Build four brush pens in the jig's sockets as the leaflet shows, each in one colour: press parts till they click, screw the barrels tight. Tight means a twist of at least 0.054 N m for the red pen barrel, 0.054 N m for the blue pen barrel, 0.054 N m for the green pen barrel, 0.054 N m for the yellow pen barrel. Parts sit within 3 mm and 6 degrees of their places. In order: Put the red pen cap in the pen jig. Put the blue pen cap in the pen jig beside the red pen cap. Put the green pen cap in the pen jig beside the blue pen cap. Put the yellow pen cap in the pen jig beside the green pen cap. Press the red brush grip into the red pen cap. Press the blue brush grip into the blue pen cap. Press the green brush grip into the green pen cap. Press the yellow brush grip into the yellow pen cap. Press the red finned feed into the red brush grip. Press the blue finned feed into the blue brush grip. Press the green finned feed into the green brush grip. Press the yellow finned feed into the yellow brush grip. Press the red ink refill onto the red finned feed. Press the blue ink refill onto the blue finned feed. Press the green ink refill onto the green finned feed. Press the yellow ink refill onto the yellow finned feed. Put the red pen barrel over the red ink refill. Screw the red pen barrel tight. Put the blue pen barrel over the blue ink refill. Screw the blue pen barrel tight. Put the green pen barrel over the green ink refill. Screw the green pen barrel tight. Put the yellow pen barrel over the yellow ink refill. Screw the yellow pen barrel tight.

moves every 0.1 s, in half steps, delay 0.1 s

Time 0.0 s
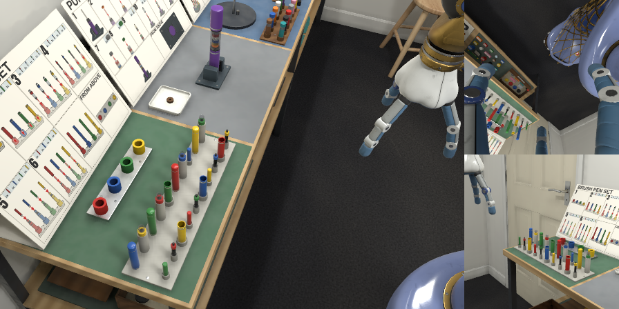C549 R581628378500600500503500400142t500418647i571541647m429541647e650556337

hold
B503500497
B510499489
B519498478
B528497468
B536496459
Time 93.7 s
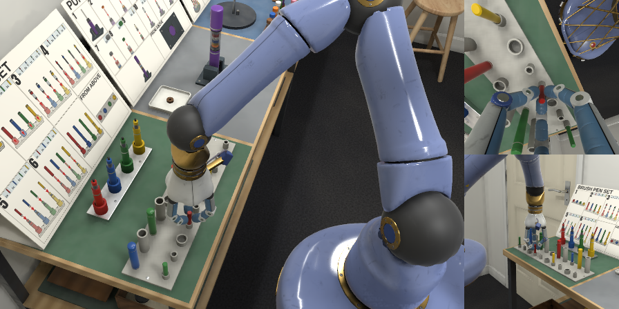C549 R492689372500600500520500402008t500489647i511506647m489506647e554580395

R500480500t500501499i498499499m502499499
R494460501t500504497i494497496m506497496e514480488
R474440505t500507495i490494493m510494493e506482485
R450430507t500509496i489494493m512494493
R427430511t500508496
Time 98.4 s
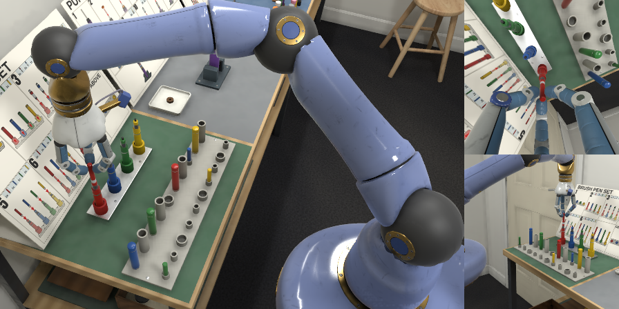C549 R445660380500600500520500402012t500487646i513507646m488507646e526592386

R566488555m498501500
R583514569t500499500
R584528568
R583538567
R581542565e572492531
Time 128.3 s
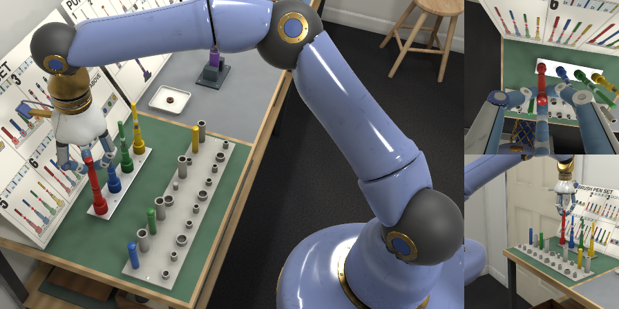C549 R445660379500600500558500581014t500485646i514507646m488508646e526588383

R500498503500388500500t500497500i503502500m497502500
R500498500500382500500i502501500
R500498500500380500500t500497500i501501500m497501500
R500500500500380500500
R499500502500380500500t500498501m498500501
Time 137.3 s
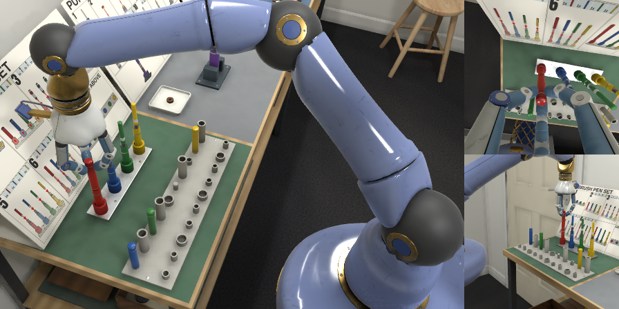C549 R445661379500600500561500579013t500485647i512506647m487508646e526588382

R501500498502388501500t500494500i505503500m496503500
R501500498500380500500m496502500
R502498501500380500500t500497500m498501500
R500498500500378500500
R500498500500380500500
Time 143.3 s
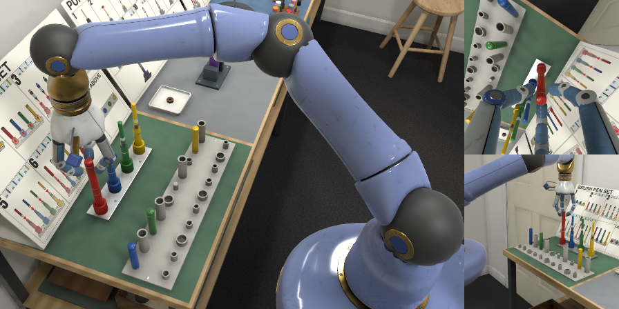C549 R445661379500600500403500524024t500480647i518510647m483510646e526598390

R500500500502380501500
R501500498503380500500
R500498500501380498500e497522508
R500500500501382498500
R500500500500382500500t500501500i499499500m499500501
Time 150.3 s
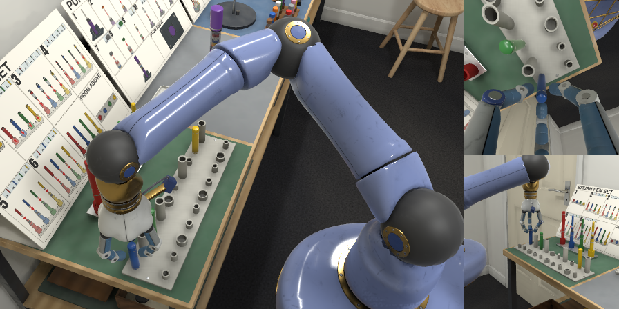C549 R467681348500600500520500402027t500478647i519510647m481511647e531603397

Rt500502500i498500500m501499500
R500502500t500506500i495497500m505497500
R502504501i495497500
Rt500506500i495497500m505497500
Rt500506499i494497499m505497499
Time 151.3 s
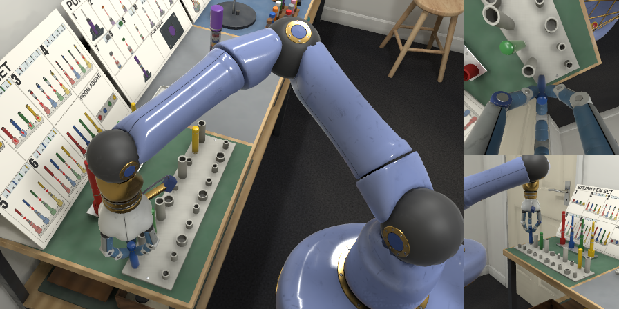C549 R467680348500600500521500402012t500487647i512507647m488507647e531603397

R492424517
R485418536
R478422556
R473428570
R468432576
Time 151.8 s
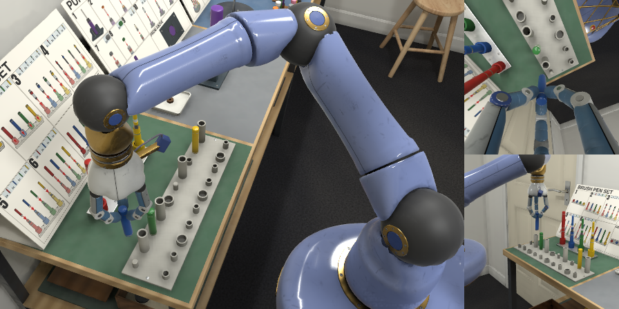C549 R464661357500600500521500402011t500487646i511507646m488506647e535596396

R467438580
R468442583i490493495m512495494
R467444585
R467448585
R470456580
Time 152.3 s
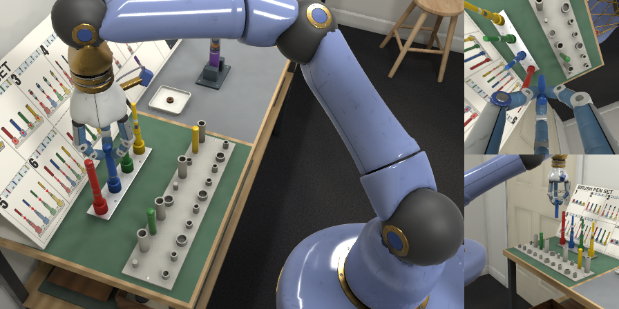C549 R455645378500600499521499402011t500487646i511507647m488507647e535594395

R472466574
R478484556
R485504536504500501500
R493510520
R497506508i490492493
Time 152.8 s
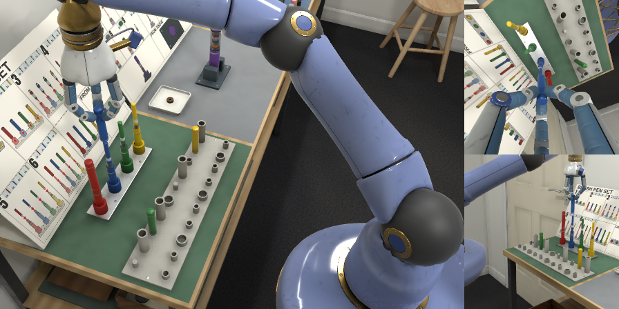C549 R450640393500600500521500402011t500487646i511507647m488507647e529596392

hold
hold
hold
R500502497
R499506494
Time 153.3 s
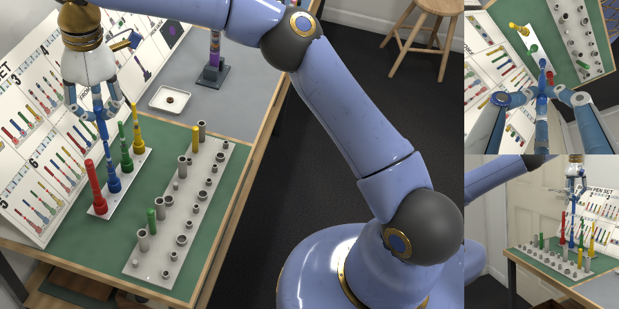C549 R450641394500600500521500402011t500487646i512507646m488507647e529596392

R500510497
R500514500
R500514500
R502516501
R502524501
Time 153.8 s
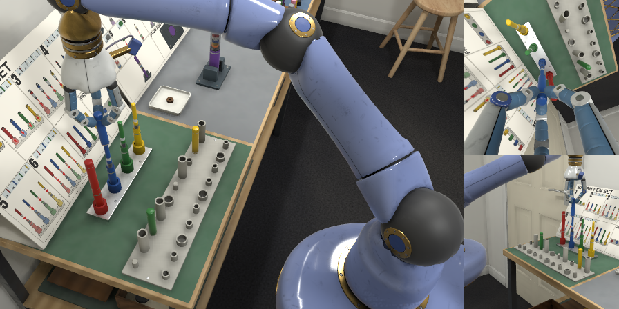C549 R450644393500600500521500402011t500487646i512507646m488507647e529597392

R503534502
R502538501e505522516
R502540501
R500540500
R500538500
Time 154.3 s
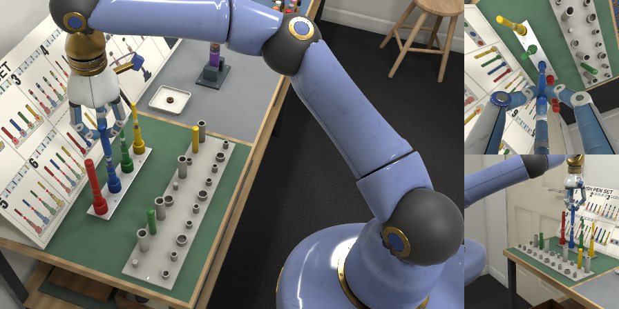C549 R450653393500600501521501402011t500487646i512507646m488507647e531601396

R501528498
R500520500
R502512501
R500508500
R500504500i490493494m513495493
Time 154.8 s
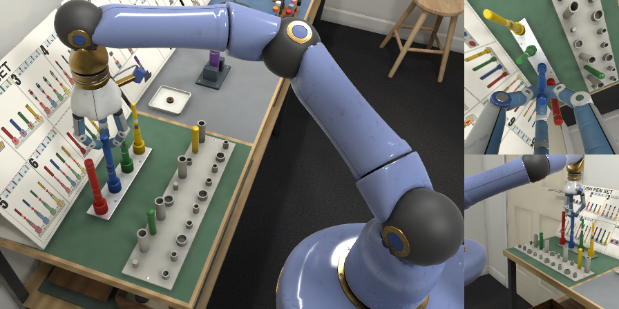C549 R450659393500600500521500402011t500487646i512507646m488507647e531604397

R500502500
hold
hold
R501502498500536500500
R501502498500572500500
R500502500497598500500
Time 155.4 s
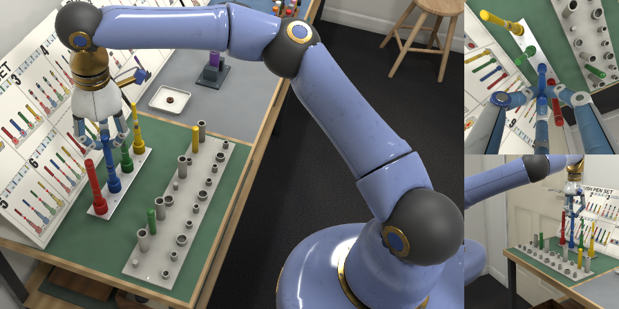C549 R450660393500600501512501401010t500487646i512506646m489507646e531604397

R500502500497612500500m511493494
R500502500500618500500
R501502498500618500500
R501502498499620502500i488496495
R502502501499622502500
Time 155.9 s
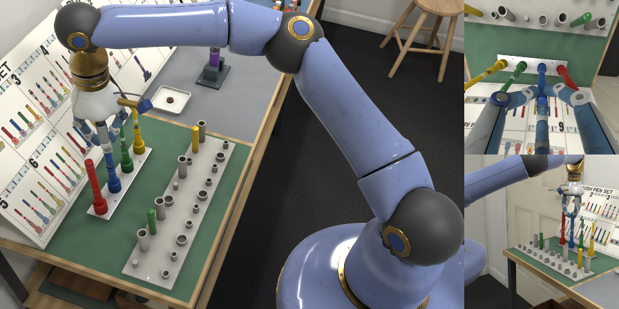C549 R450660393500600501424501435011t500487646i513505646m489508646e531599395

R502502501498620499500
R500502500498620499500i487496494m510492494
R500502500499620502500
R501502498499618502500
R501502498500618500500
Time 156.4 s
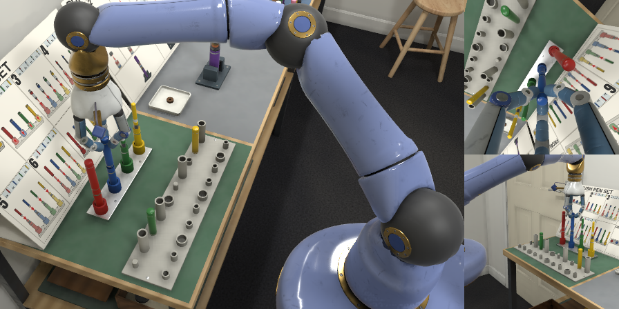C549 R450660393500600500407500537011t500487646i513506647m489508646e531595392

R500504500500620500500t500508497i487496494m510491494
R500502500500622500500
R500502500499620502500
R500504500499620502500
R502504501500618500500t500506497i490497495m507493495
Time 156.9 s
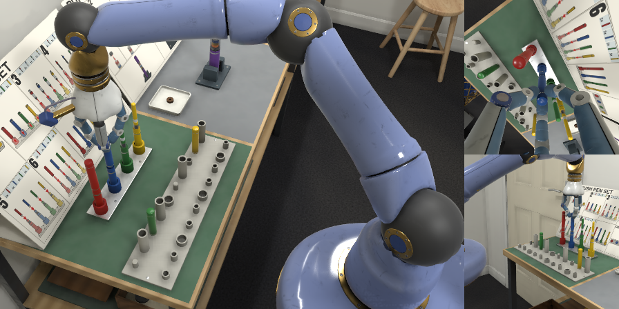C549 R450660393500600500488500599011t500487647i513506647m489507646e531590389

R502504501500606500500t500502499i497499499m503498499e500498497
R500504500500582500500t500499500i501500500m499500500
R502502501500520500500t500499500i501501500m499501500
R500502500500452500500t500498500i501502500m498501500
R500500500500406500500t500498500i501502500m497501500
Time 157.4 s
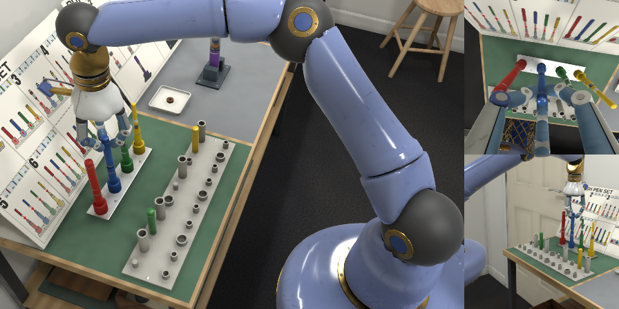C549 R450660393500600500558500581014t500485647i515506647m488508646e531588387

R500500500500388500500t500494500i504503500m495503500
R500498500500382500500m496502501
R500498500501380498500t500497500i502502500
R500498500501380498500m498500500
R500500500500380500500
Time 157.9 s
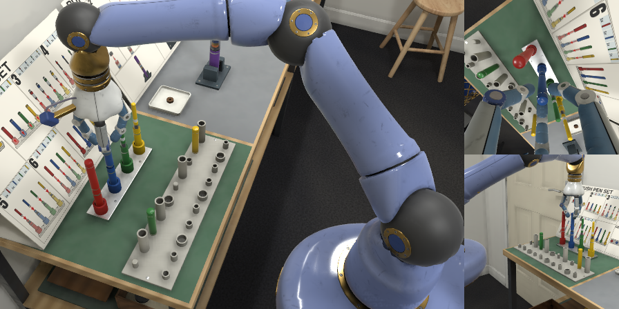C549 R450660393500600500477500597024t500480647i518509647m484510647e531593391

R500500500500380500500
R500500500500382500500
R498500499501380498500
R500500500501380498500e498512506
R500500500500380500500
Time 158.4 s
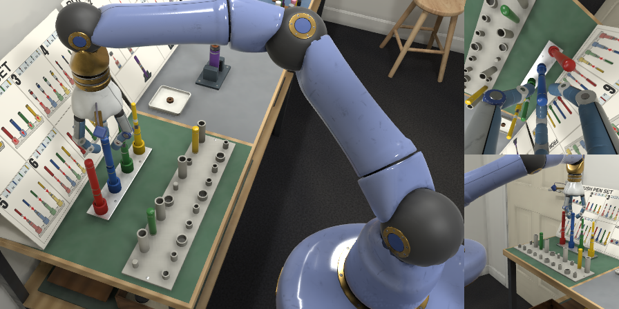C549 R450660393500600500401500515025t500480647i518510647m482510646e532598395

R500498500500380500500
R500500500501380498500
R500500500503380500500
R500500500502380501500
R500500500500384500500t500504499i497498499m502499500
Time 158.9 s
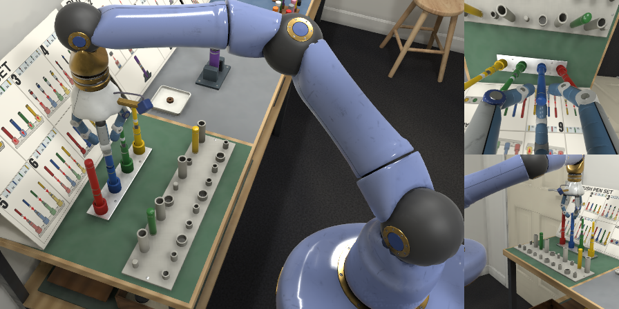C549 R450660393500600500441500420025t500480647i518510647m482510646e531602397

R498500499501394498500t500506499i495497499m504498500
R500500497501412498500t500505500i495497500
R501500498500448500500t500504500i496498500m504498500
R500498500500480500500t500499500i496498500m504498500
Ri495498500m504498500
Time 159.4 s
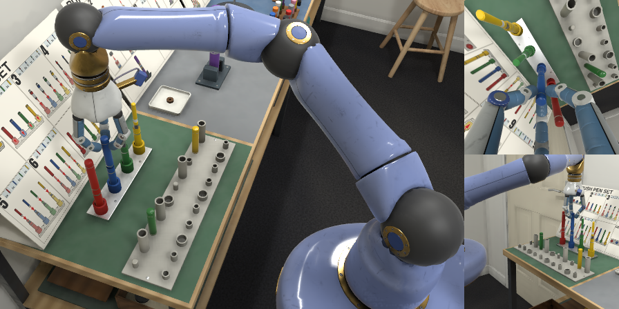C549 R450660393500600500519500402015t500485647i513507647m486508647e531605398

Rt500501500i499500500m501499500
R500500500500506500500t500506498i495497497m504497497
R500500500500534500500t500509497i491495494m509495495
R500500500500568500500t500507497i492496495m508495495
R498500499499596502500
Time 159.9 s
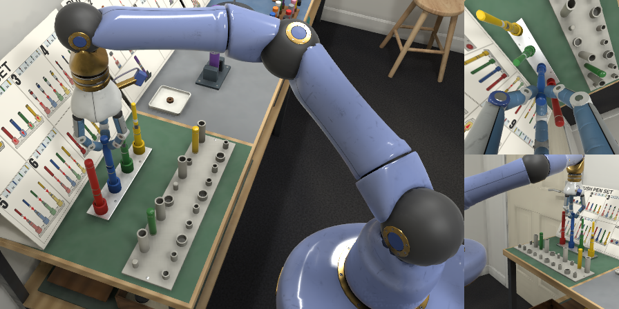C549 R450660393500600500511500401012t500485646i511506646m488507646e531604398

R498502499499614502500t500507497i491496495m509495495
R500500500500618500500i490495495m509494495
R500500500500620500500t500508496i489495494m510494494
R499502502500620500500e499492494
R499500502499620502500
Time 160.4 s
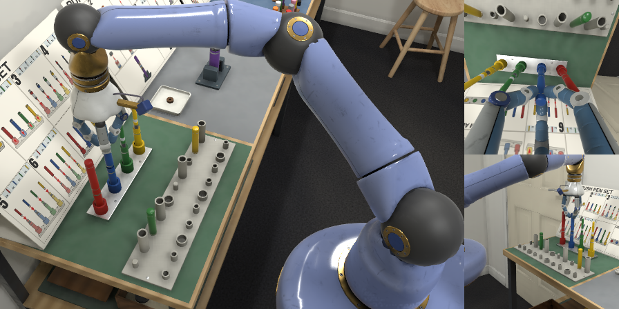C549 R450660393500600500424500435011t500486646i511506646m488507646e531600396

R499500502499620502500
R499500502499620502500
R499500502499620502500
R499500502498620499500
R500500503500620500500
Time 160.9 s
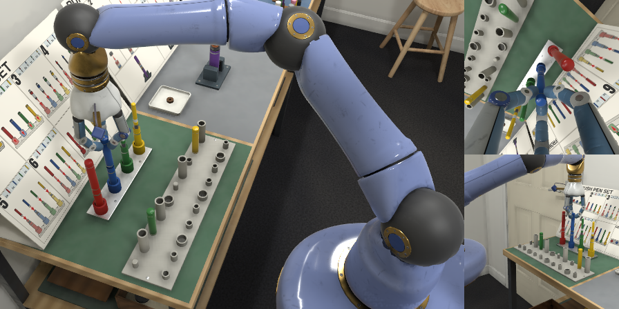C549 R449660393500600500407500536011t500486646i511506646m488507646e531596393

R500502503500620500500t500508496i489496495m509494495
R503500502499620502500
R502502501499620502500
R502502501500620500500
R502502501500616500500t500506497i492497496m507496496
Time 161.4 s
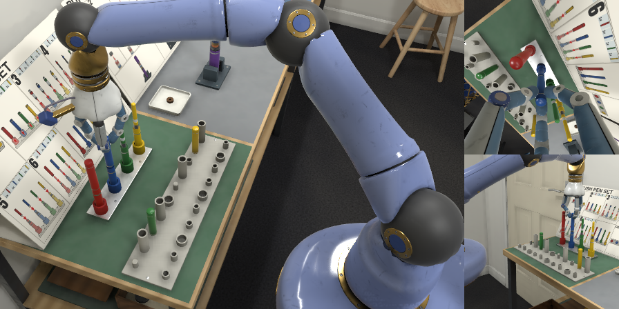C549 R450661394500600500478500598011t500486646i511506646m488507646e531592390

R502500501500606500500t500502499i497499499m503499499
R502500501500582500500t500499500i501500500m499500500e502496497
R502500501500518500500t500499500i501501500m499500500
R500500500500452500500t500498500i501501500m498501500
R500500497500408500500t500498500i502502500m498501500
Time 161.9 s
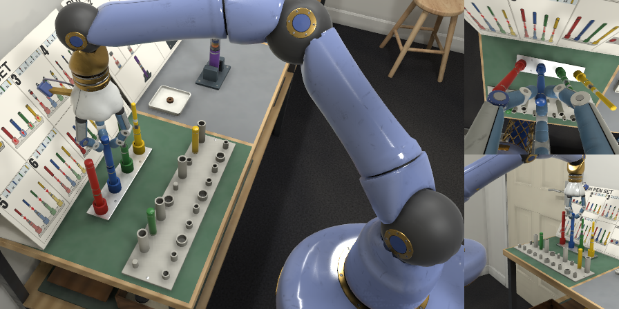C549 R450661394500600500558500581014t500484646i512507646m487508646e531590388

R500500500500388500500t500497500i503502500m497502500
R500498500500380500500i504502500
R498498499500380500500i504502500m498501500
R500500497500380500500t500499500
R500500500500380500500t500499500m499501500
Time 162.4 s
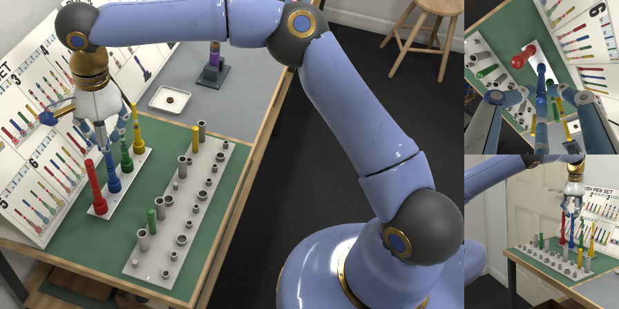C549 R450660394500600500467500594022t500481646i516509646m484509646e531594392

R502500501500380500500
R500500500502380501500
R500500500503380500500
R500500500501382498500
R498498499501380498500
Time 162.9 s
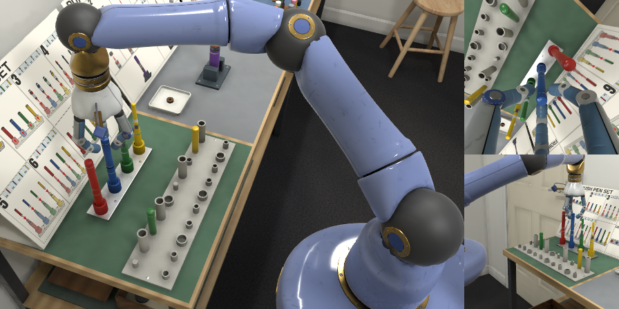C549 R450661394500600500403500526024t500480646i517510646m483510646e531599395

R500500500500380500500
R500500500500380500500
R500500500501380498500
R500498500503382500500
R501500498502384501500t500502500i498499500m501499500
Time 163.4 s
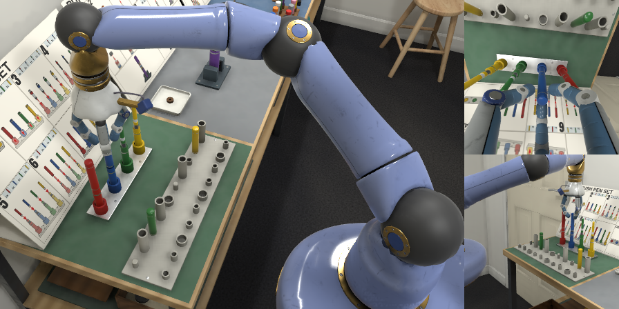C549 R450660394500600500441500420024t500480646i517510646m483510646e531603397

R501500498500394500500t500505500i496498500m503498500
R500500500501412498500
R498500499501446498500t500505500i496497500m503498500e498496496
R500500500t500504500i496497500m503498500
Rt500504500i496497500m503498500
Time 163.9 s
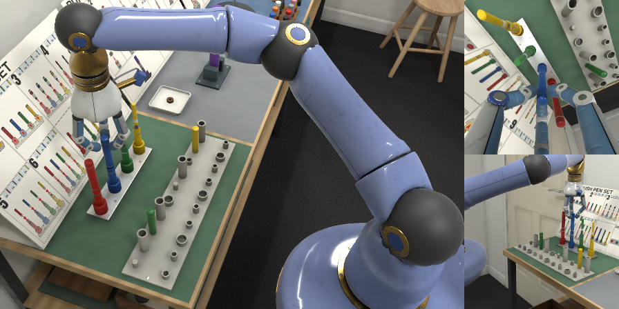C549 R450661394500600500519500402016t500485646i514508647m486509646e531605398

Rt500499500i500500499m504498500
R500500500500506500500t500502499i497498498m502499499
R500500500500534500500t500506497i492495496m506497497
R500500500499568502500t500508497i491495496m506496496
R500500500499596502500t500507497i491495496m507495496
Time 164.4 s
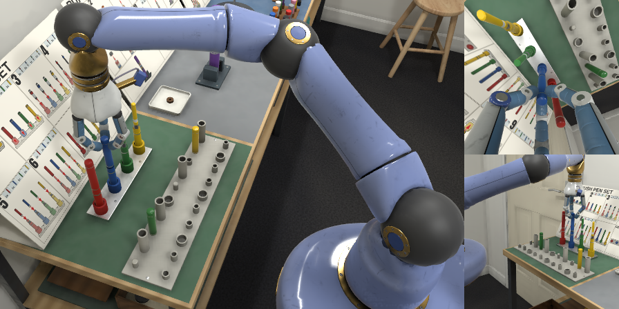C549 R450661394500600500516500401013t500486647i513507647m488507647e531604397

R500502500500612500500t500507497i490495495m507494496
R500502500500618500500t500508496i489494494m508494495
R500500500500620500500i488494494m509494495
R500500500499622502500
R500500500499622502500
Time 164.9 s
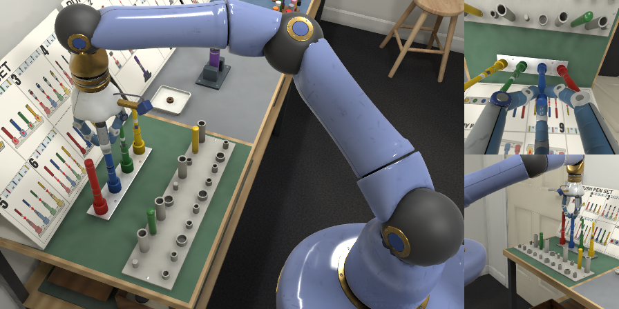C549 R450661394500600500432500427011t500487646i512506646m488507646e531600395

R502500501499620502500
R500502500497618500500
R500502500498620499500
R500500500500620500500
R500500500500620500500
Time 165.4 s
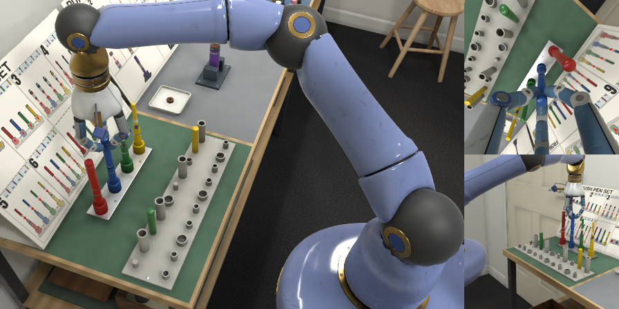C549 R450661393500600500407500537010t500487646i512506646m488507646e531595393

R500500500499618502500
R500502500499618502500
R500502500500620500500
R502502501500622500500
R500502503500618500500t500506497i491496496m506495496
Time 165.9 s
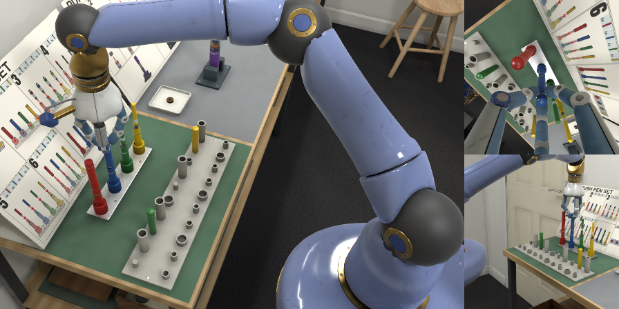C549 R450661393500600500488500599010t500487646i512506646m488507646e531590389

R500502500500606500500t500502499i497499499m502498499e501498498
R500500500500582500500t500499500i501500500m500501500
R502500501500518500500t500499500i501501500m499501500
R500500500500452500500t500498500i501501500m498501500
R500500500500406500500t500498500i502502500m498501500
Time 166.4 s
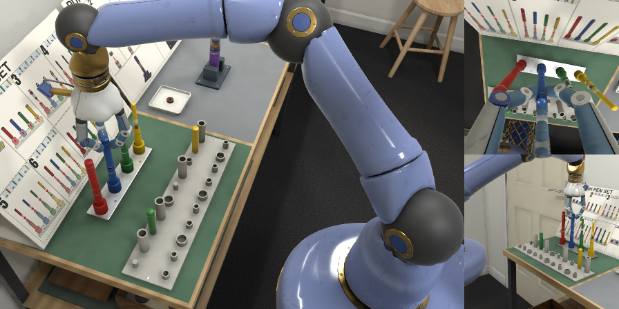C549 R450661393500600500558500581014t500485647i513507647m487508646e531589388

R500500500500388500500t500495500i505503500m496503500
R500498500500382500500i504502500m496502500
R500498500500382500500
R500500500500380500500
R500500500500380500500
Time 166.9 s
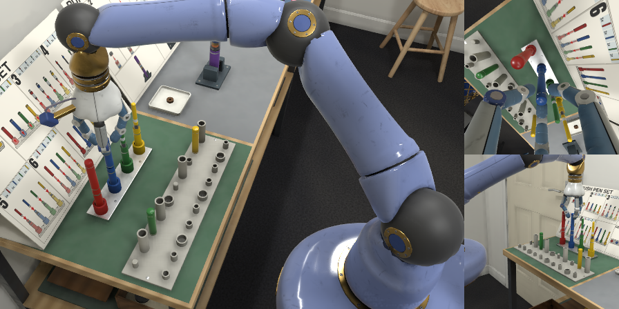C549 R450661394500600500467500594024t500480647i517510647m483510646e531594392

R500500500502380501500
R500500500503380500500
R498498499501380498500e498512503
R498500499501380498500
R500500500500382500500
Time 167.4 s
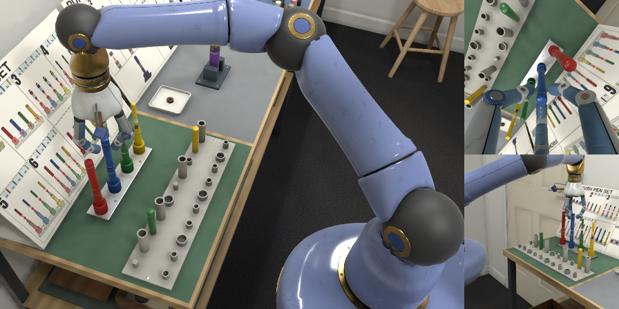C549 R450661394500600500403500525024t500480647i518510647m482510646e531598395

R500498500500380500500
R500500500501380498500
R500500500501380498500
R500500500500382500500
R500500500500384500500t500503500i497498500m501499501
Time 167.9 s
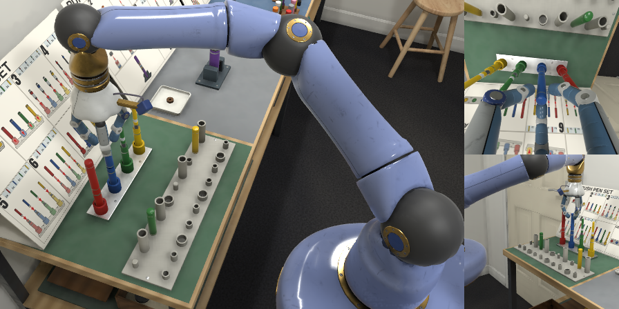C549 R450661393500600500440500420024t500480647i518510647m482510646e531602397

R500500500502392501500t500505500i495497500m503498501
R500500500503410500500t500505500i495497500m504498500
R501498498501448498500t500505500i495497500m505497500
R498498499500480500500t500505500i494497500m505497500
R500500500t500501500i498499499m505497500
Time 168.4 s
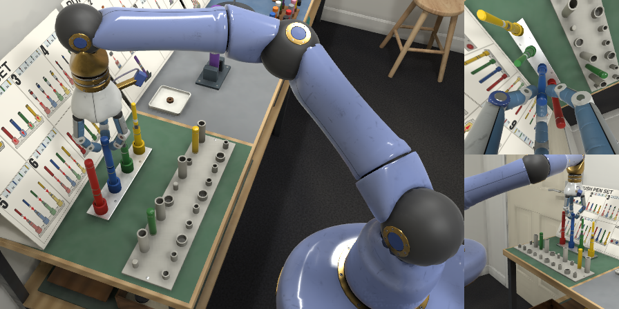C549 R450661394500600500517500401016t500485647i513507647m485509647e531605398

Rt500502499i496498498m502499499
Rt500505497i492495495m506496496
R498500499500506500500t500508496i489494494m509495494
R500500500500536500500i490494495
R500500500500570500500i490495495m508496496
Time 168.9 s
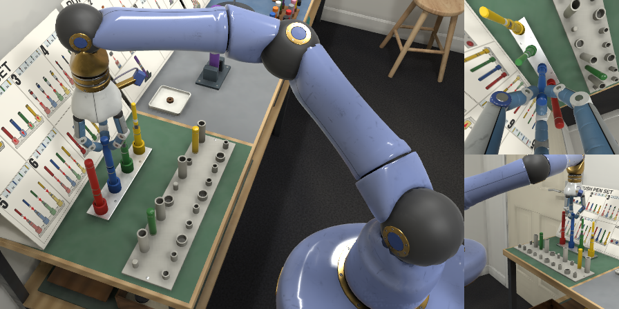C549 R450661394500600500520500402011t500487647i512506647m487507647e531605398

R500500500500596500500i489495495m508495496
R501502498500610500500t500508496i488495494m509494495
R500502500499618502500t500509496i487494493m510493494
R500500500499620502500i486494493e501490496
R500500500497620500500
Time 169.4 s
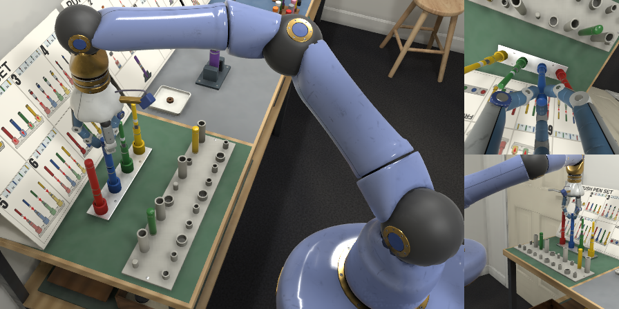C549 R450661393500600501440500420011t500487646i512506647m488507646e531601396

R500500500498620499500i486495493
R500500500500620500500
R500502500500618500500
R500502500499620502500
R500502500499620502500
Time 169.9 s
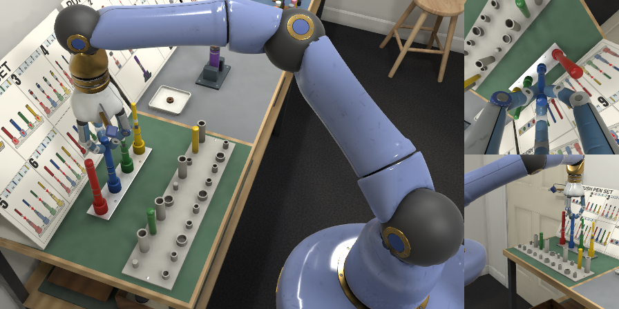C549 R450661393500600500401500516011t500487646i512506647m488507646e531598394

R500500500500620500500
R500502500500620500500
R500502500500620500500
R500502500499620502500
R499502502499620502500
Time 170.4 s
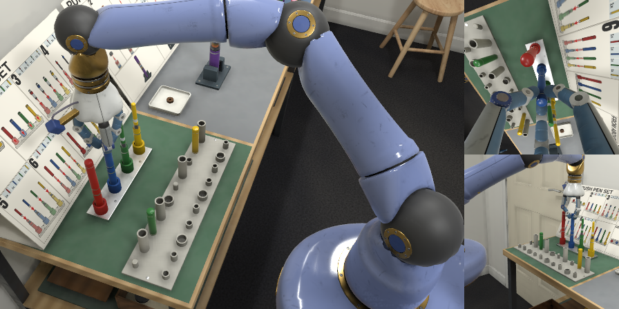C549 R450661393500600500457500590010t500487646i512506647m488507646e531593391

R502502501500618500500t500507497i490496495m508494496
R500502500500606500500t500502499i496499499m503498499
R500502500500588500500t500499500i501500500m499500500e500498497
R500502500500554500500t500499500i501501500m499501500
Rt500498500i501501500m498501500
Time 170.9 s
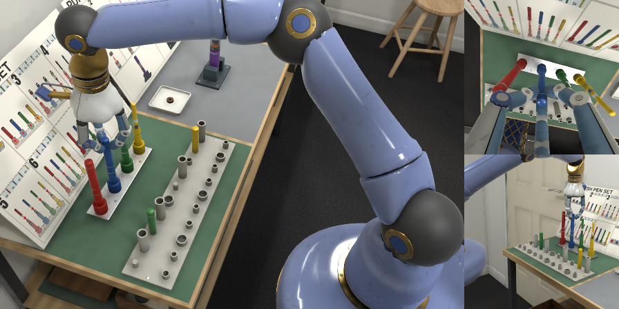C549 R450661393500600500554500584012t500487647i512506647m487508647e530589387

R500500500t500498500i502502500m498501500
Rt500494500i505504500m495503500
Ri504503499m496502500
R500500500500478500500m498501500
R500498500500444500500
